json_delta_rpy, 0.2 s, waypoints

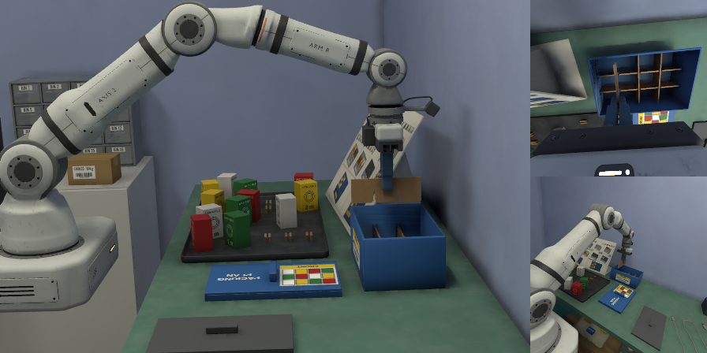R 738 38 156, 0 0 -100, 3 -100 0, 2. Base. Camera 572 -1500 520, -4 98 -22, 100 4 -4

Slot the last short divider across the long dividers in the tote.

{"arm": {"position": {"x": 1.3, "y": -0.2, "z": -2.2}, "grip": 0.00}, "base": {"forward": -0.8, "left": 0.0, "turn_left": 0.0}}
